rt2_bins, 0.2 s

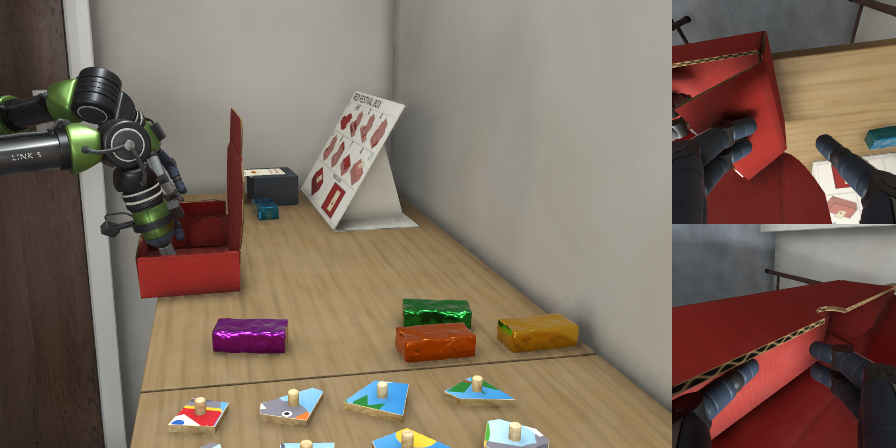R 465 -9 39, 23 67 -71, -17 74 64, 47, tips 0 -32 146, 12 32 147, -12 32 147. L 464 130 112, 47 1 -88, 18 98 11, 56, tips 0 38 146, 12 -33 146, -12 -37 147. Base. Camera 526 -1176 394, 18 95 -26, 98 -19 0

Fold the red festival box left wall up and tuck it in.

0 128 128 128 128 128 128 100 128 128 128 128 128 128 128 128 128 134 122 107 123 141 142 137 128 128 128 128 127 128 128 128 128 128 128 128
